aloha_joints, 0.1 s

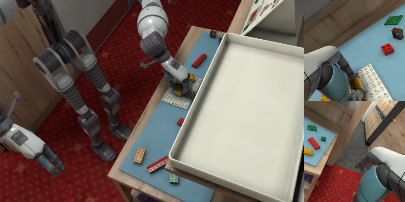R joints -32 66 31 136 49 -63 34, 427 -436 248, 1 1 -100, 100 1 1, 119, tips 21 -14 152, 30 130 154, 6 130 155. L joints 21 40 -42 120 5 -80 62, 540 171 58, 3 -1 -100, -98 -19 -3, 13, tips 23 -35 153, 23 -81 154, 9 -56 79. Torso joints 567. Base. Camera 1048 -470 1096, -44 40 -80, 78 62 -12
[0.361, 0.691, -0.731, 2.091, 0.093, -1.397, 1.079, 0.11, 0.023, -0.035, 0.153, 0.023, -0.081, 0.154, 0.009, -0.056, 0.079, -0.565, 1.151, 0.533, 2.369, 0.863, -1.103, 0.593, 1.00, 0.021, -0.014, 0.152, 0.030, 0.130, 0.154, 0.006, 0.130, 0.155, 0.567, 0.000, 0.000, 0.000]

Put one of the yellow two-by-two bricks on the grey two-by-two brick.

[0.356, 0.686, -0.735, 2.072, 0.085, -1.380, 1.081, 0.00, 0.025, -0.055, 0.148, 0.026, -0.061, 0.149, 0.009, -0.056, 0.079, -0.561, 1.154, 0.532, 2.368, 0.864, -1.103, 0.596, 1.00, 0.021, -0.013, 0.152, 0.030, 0.130, 0.154, 0.006, 0.130, 0.155, 0.566, 0.000, 0.000, 0.000]
